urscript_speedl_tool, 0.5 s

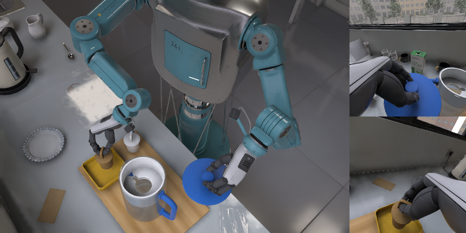R -213 912 515, -8 89 -44, -99 0 16, 3, tips 15 37 123, 21 55 125, 4 56 125. L 113 777 364, -57 81 14, 20 -3 98, 23, tips 16 -26 124, 22 -65 125, 4 -62 125. Camera 1860, 2 81 59, 100 -3 0

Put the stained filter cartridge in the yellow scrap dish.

speedl(in_tool([-0.029, -0.002, 0.061, -0.02, 0.00, 0.00]), a=5) # right
rq_move(255) # right
set_thumb([0.000, -0.003, 0.002]) # right
set_index([0.000, 0.002, 0.001]) # right
set_middle([0.000, 0.000, 0.000]) # right
speedl(in_tool([0.000, 0.000, 0.000, 0.00, 0.00, 0.00]), a=5) # left
rq_move(233) # left
set_thumb([0.000, 0.000, 0.000]) # left
set_index([0.000, 0.000, 0.000]) # left
set_middle([0.000, 0.000, 0.000]) # left
